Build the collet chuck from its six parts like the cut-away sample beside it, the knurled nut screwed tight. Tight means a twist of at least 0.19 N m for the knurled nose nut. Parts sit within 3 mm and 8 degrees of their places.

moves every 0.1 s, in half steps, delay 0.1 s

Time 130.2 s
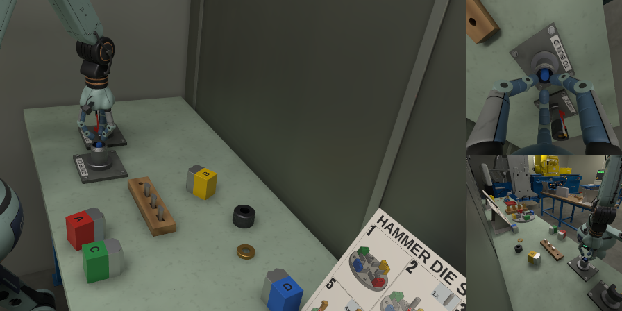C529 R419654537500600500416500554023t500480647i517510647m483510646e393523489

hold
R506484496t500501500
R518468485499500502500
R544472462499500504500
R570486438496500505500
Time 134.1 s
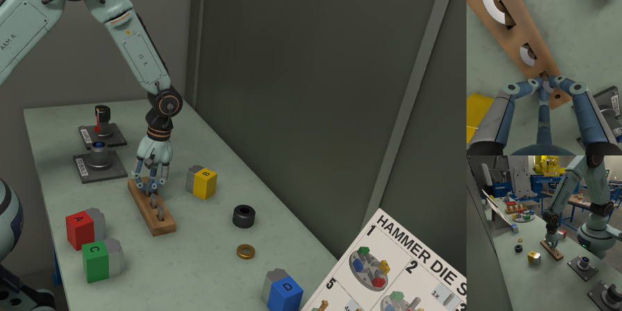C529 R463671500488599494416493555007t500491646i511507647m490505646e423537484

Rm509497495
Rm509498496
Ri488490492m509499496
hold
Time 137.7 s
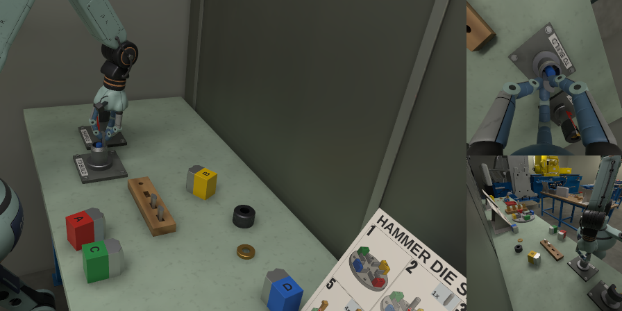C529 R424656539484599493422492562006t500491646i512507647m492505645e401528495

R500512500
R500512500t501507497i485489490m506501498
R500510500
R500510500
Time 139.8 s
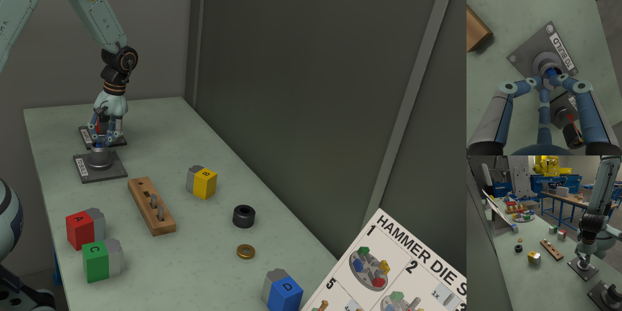C529 R424659539484599493422492562015t500486647i515509647m488508646e402530497

R523454474
R547458444501498498500
R567472423501496498500m499501500
R574488414500496500500
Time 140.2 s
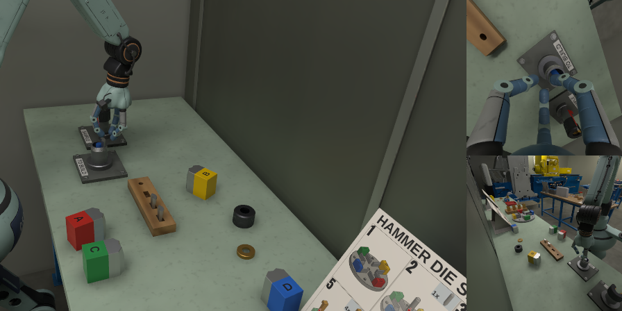C529 R429651533485599494422492562022t500481647i516510647m484509647e400526490

R577498409500496500500
R580500406499496497500
R580502406499494497500
R577502409499494497500
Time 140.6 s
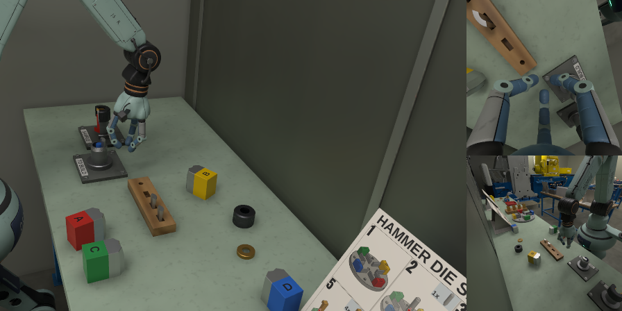C529 R446649513486599494420492559022t500481647i516510647m484510646e403525482

R577508409499496496500
R576518415499496496500
R562538430499496497500
R542554453
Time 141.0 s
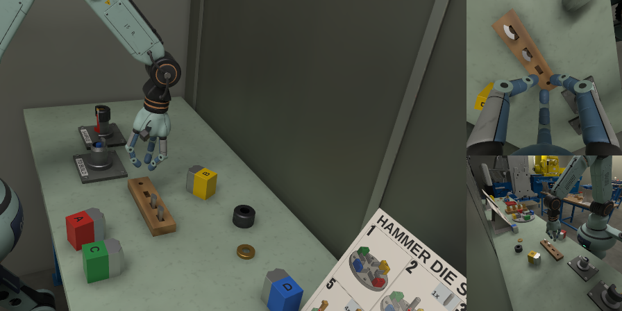C529 R461650496487599495418493557022t500481647i516510647m484510646e411528477

R522554476
R509544490
R501526498
R498512499
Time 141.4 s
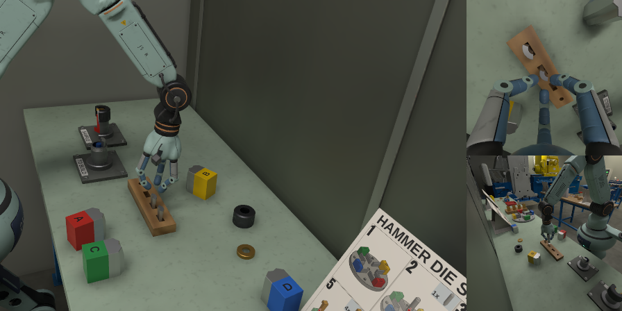C529 R469660487488599494417493556022t500481647i516510647m484510646e420534477

hold
hold
R501516503500498500500
R501532503
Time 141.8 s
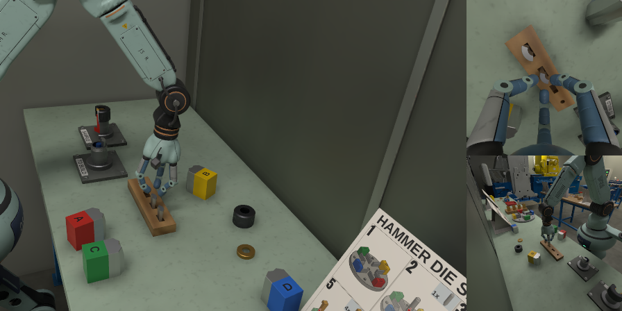C529 R469663487488599494417494556022t500481647i516510647m484510646e421534477

R502536501500498500500
R502528501
R500518500
hold
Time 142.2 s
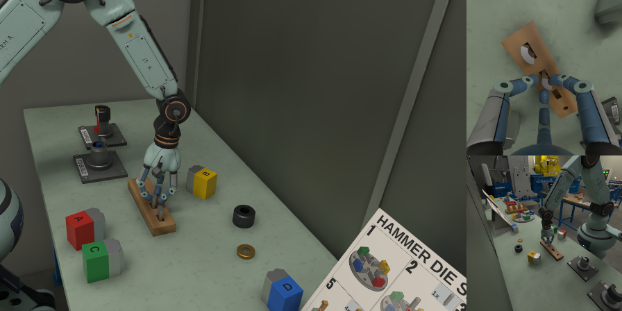C529 R469670487488599494417494555022t500481647i516510647m484510646e425538478

hold
hold
Rt500506500i496497500m504498500
hold
Rt500506500i495497500m504498500
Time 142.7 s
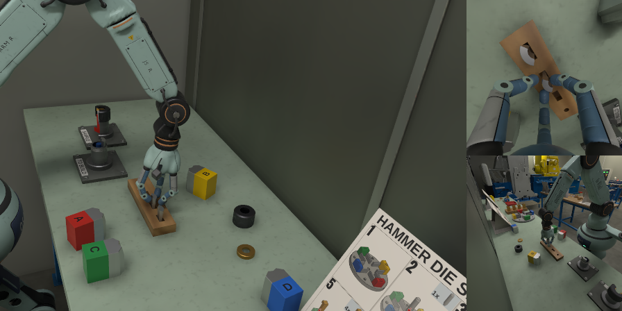C529 R469670487488599494417494555022t500481647i516510647m484510646e426538478

Rt500506500i495497500m504497500
Rt500506500i495497500m504497500
Rt500500499i499500499m504497500
Rt500503498i496497498m502499499
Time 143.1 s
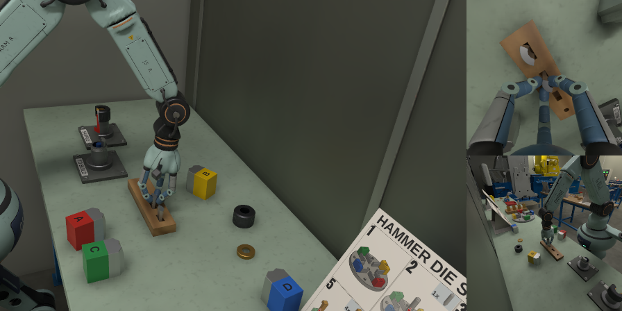C529 R469670487488599494417494555010t500489648i512507648m488506647e425538478

Rt500507496i492494495m506498496
Rt500510496i487492493m509496494
Rt500510495i486491492m510495494
Rt500509496m509496495
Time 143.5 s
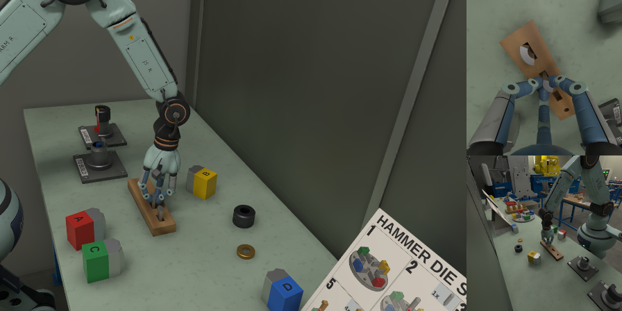C529 R469670487488599494417494555007t500490646i512507647m491505646e426538478

Ri487491492m509497496
Rm509498496
Ri487490492
hold
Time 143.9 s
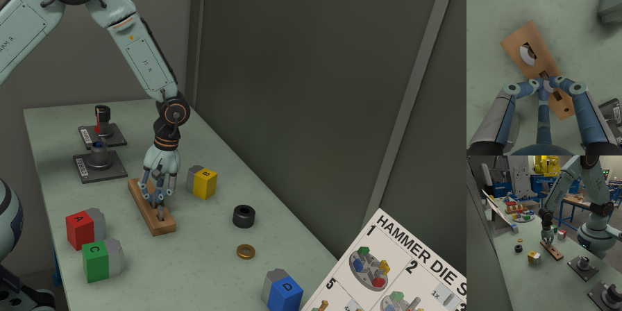C529 R469670487488599494417494555005t500491646i511508647m491504645e426538478

R500486500
R500464500m509499496
R497436501500504500500
R492408506500508500500
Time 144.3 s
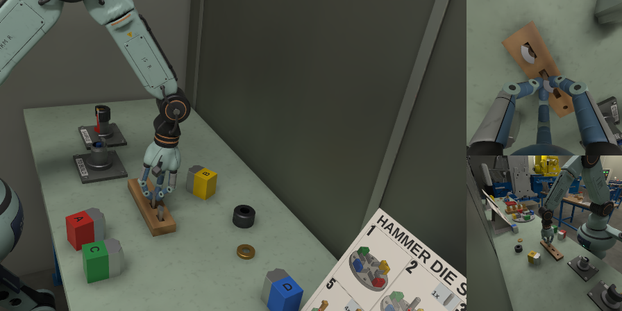C529 R469667487489599494416494555005t500491646i511507647m491504645e423536478

R477400520500526500500
R454412540500554500500
R436438557500578500500i487489492m509500496
R424470566502592501500
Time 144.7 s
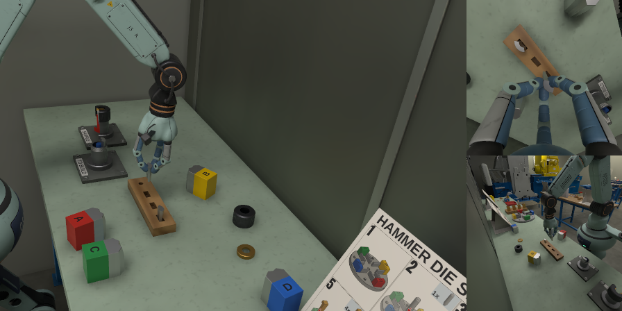C529 R464647492488599496430494571005t500491646i511507647m491504645e409526475

R421492571501596503500
R421500571501598503500
R421502571502598501500
R416502572502600501500
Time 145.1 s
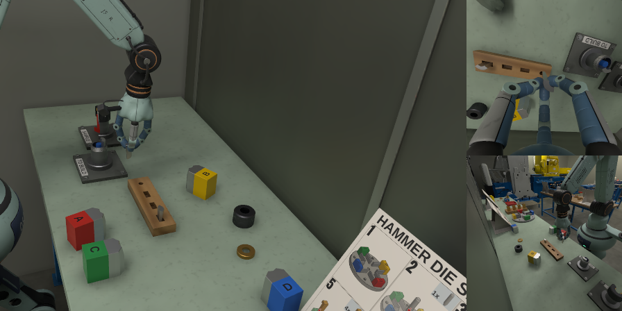C529 R447643507489599505492494599005t500491646i512507648m492505645e397521475

R416502572502598501500
R421502571502598501500
R426506567502590501500t501507496i486489491m508500497
R436512557502576501500
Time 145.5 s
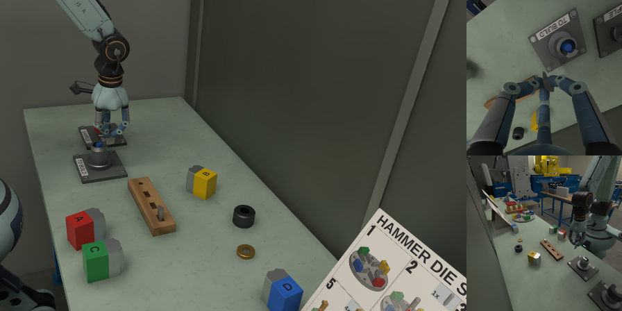C529 R430643522496599511560493580005t500491646i512507648m492505645e388518474

R455518542502556501500
R473524525504534501500
R486522512502518501500
R494512504
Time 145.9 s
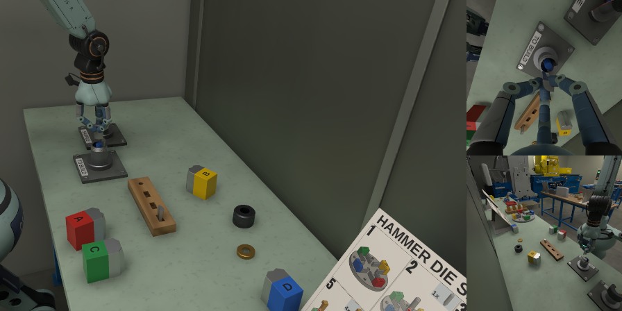C529 R420646531501599512587493549006t500491646i512507648m492505645e387518477

hold
Rt501507497i485489490m507500497
R500500500502500501500
hold
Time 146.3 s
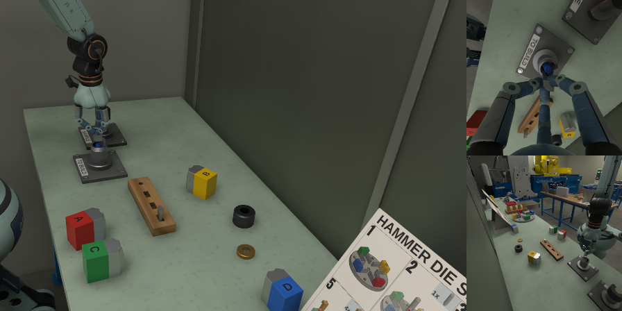C529 R419648532501599513589493544006t500491646i512507648m492505645e387519478

hold
R500502500500504500500
R499504497501512498500
R499506497501512498500
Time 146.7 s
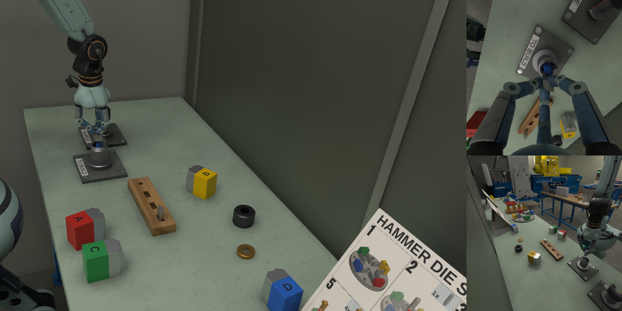C529 R419649532501599513590493543006t500491647i512507648m492505645e387519478

R500508500
R500510500500502500500t501507496m506501498
R500512500
R500512500
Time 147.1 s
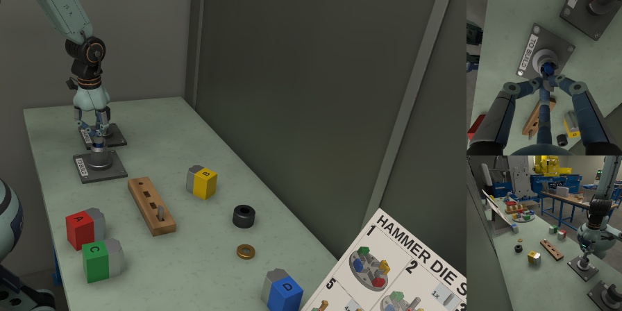C529 R419650532503599514592492538006t500491647i512507648m492505645e388519479

R500512500
R500510500
R500510500
R500512500
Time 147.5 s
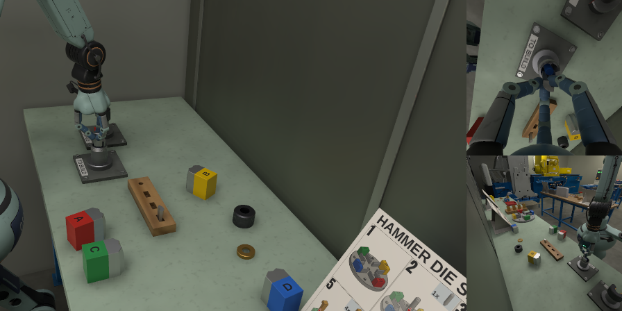C529 R419653532503599513592492538006t500491646i512507647m492506646e389520481

R500512500
R500510500
R500510500
R500510500
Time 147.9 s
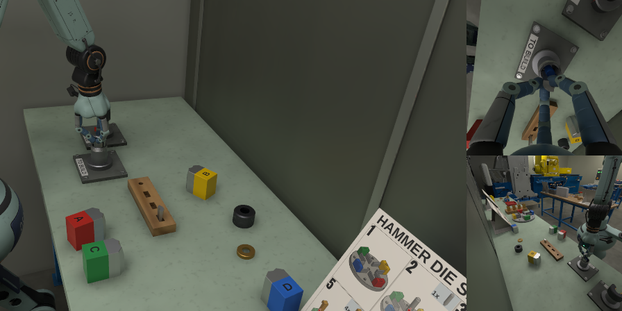C529 R419656532503599513592492538006t500491646i512507647m492506646e391521483

R500512500
R500512500
R500510500t501507497i484490490m507500497
R500510500
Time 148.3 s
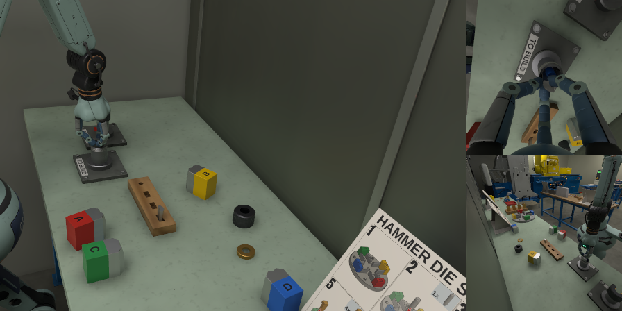C529 R419658532503599513592492538006t500491646i512507647m492506646e393522485

R500508500
R500500500
hold
hold
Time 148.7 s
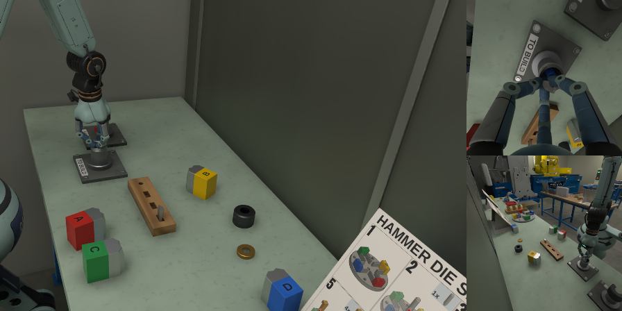C529 R419659532503599514592492538006t500491646i512507647m491505646e393522486

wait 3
R500498500t501506497i486491492m506500498
Rt500503499i494496497m503500499
Rt500499500i501500500m499500500
Rt500497500i502501500m498501500
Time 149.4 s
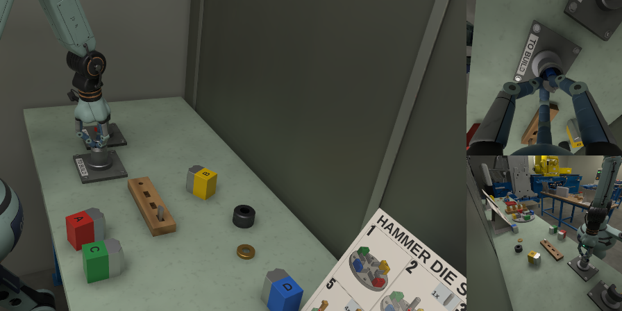C529 R419659532503599514592492538006t500491646i512507647m491505646e393522486

Rt500496500i503502500m496503500
hold
Rt500500499i501501500m500501500
R500486500t500495499i505503499m497502500
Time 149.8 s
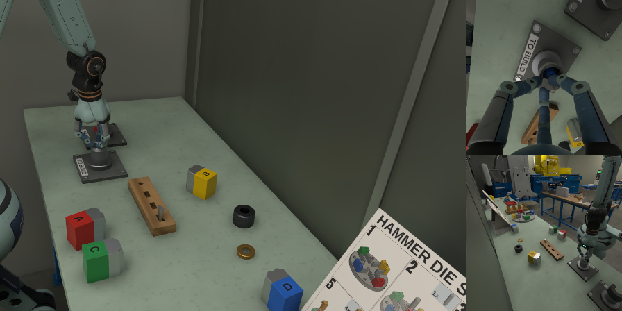C529 R419659532503599514592492538013t500487647i514508647m488507646e393522486

R503466497t500494500i506503499m496502500
R522456478497500501500i502501499
R547458450494498504500
R568472432492496506500
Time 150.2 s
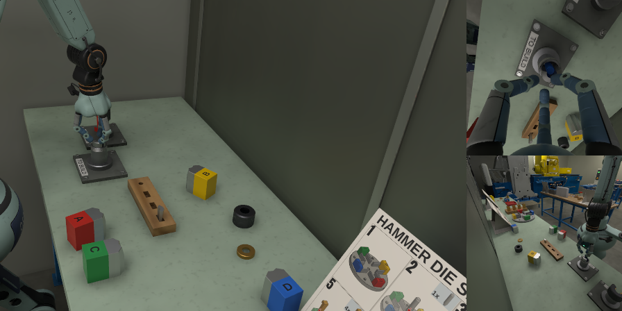C529 R421653530503599513592493538022t500481646i518511646m485509646e390520480

R579488423492496506500
R586498416492496506500
R587502412490498505500
R584502414490498505500
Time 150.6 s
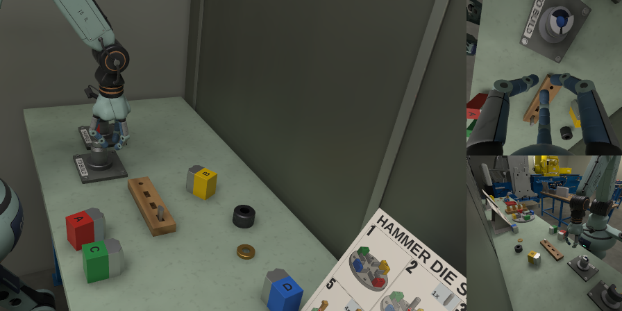C529 R437649514497600509591499541023t500481647i517510646m484510646e393520476

R584500416490496505500
R586500414488496505500
R587502412488496505500
R584510416490498505500
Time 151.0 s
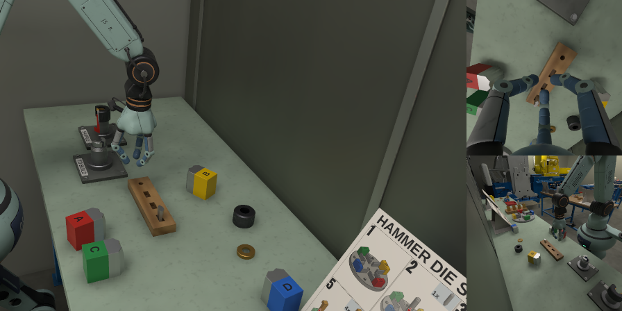C529 R455649495493600502590505543023t500481647i517510646m484510646e403523474

R581520419490498505500
R568536433491498503500
R546554456493498502500
R524556476
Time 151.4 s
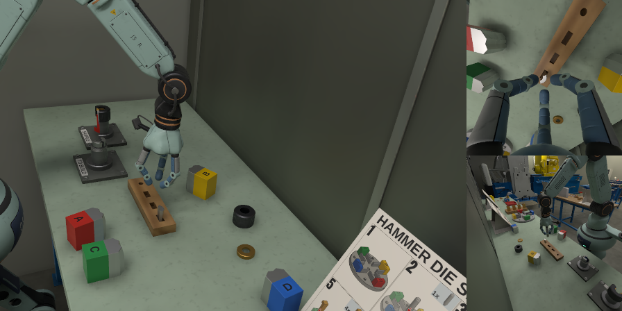C529 R472653478489599496589512544023t500481647i517510646m484510646e416530472

R509546490
R503528499
hold
R500502500
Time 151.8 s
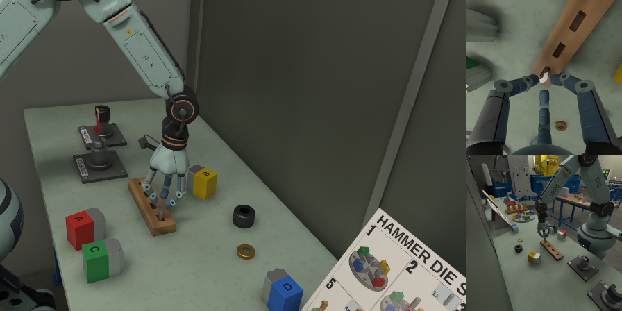C529 R475663475488599495589513544023t500481647i517510646m484510646e424536472

hold
hold
R500510500
R502526501500498500500
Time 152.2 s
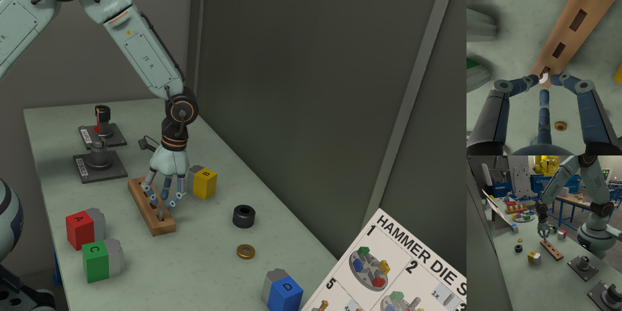C529 R475663475489599495589513544023t500481647i517510646m484510646e424536472

R502534501
R502532501
R500522500
hold
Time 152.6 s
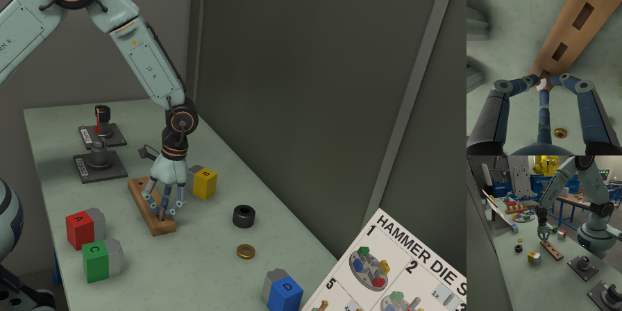C529 R475670475488599494588513545023t500481647i517510646m484510646e428539473

hold
R500500500t500501500
Rt500505500i497498501m503498501
hold
Rt500505500i496498500m504497500
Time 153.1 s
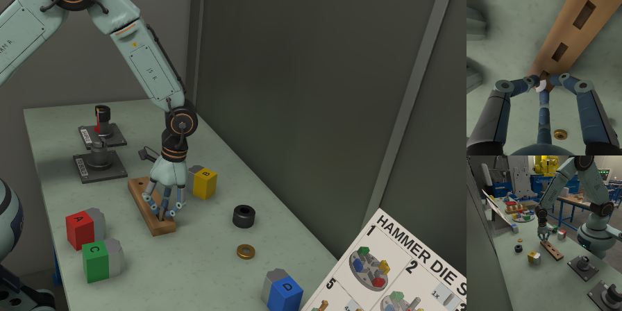C529 R475670475489599494588513545019t500484647i516509647m485509647e429540473

Rt500505500i495497500m505497500
Rt500505500i495497500m505497500
Rt500501500i495497500m501500500
Rt500503499i497498498m504497498
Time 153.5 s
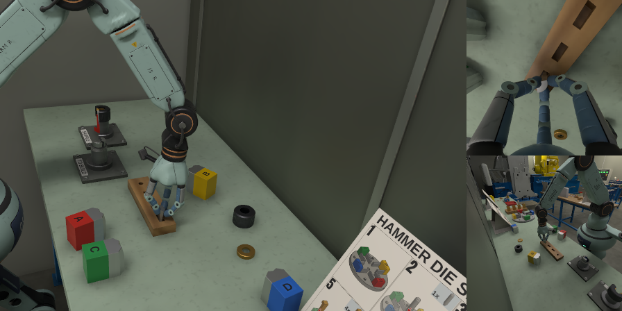C529 R475670475489599494588513545010t500488647i512507648m488507648e429539473

Rt500506496i493496495m508495495
Rt500510495i490494493m511492493
hold
Rt500510495i493493495m508493494
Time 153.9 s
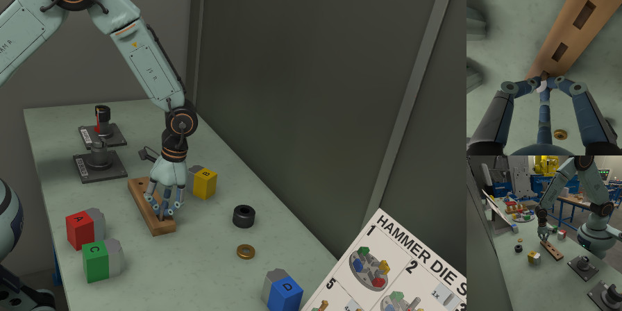C529 R475670475489599494588513545007t500488647i509507646m491507646e429540473

Rt500509495i494493496
Ri495493496m507493495
hold
hold
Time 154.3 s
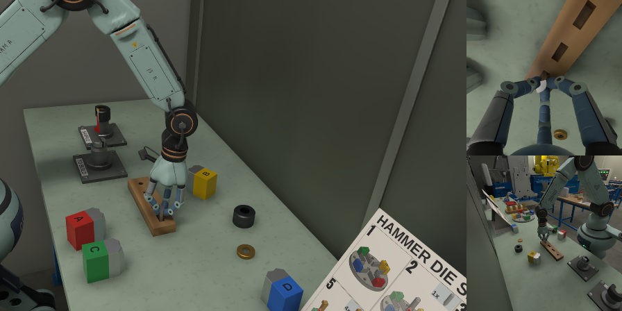C529 R475670475489599494588513545006t500488646i509506645m491506645e429540473

R500486500m506492496
R500462500
R497434503500498500500
R491408508500494500500t500510495i496493496
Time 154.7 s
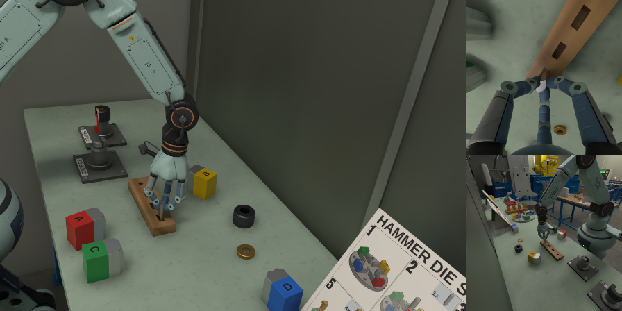C529 R475665475489599494588513545006t500488646i509506645m491506646e426537472

R478400524499478502500
R456412547499456502500
R438442568499438502500
R425472583500424500500
